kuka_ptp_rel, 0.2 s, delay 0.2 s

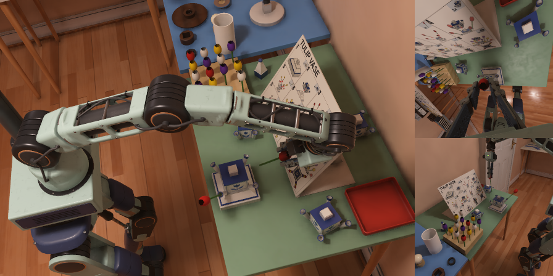R joints 17 63 1 49 18 91 -22, 604 -71 198, -26 42 -87, -1 -90 -43, 27. Torso joints 412. Base. Camera 407 -663 1212, 0 57 -82, 97 -19 -13

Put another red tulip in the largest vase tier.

PTP_REL {A1 1.06, A2 0.81, A3 -0.11, A4 0.23, A5 -0.05, A6 -0.42, A7 -0.99}
GRIP(21.8)
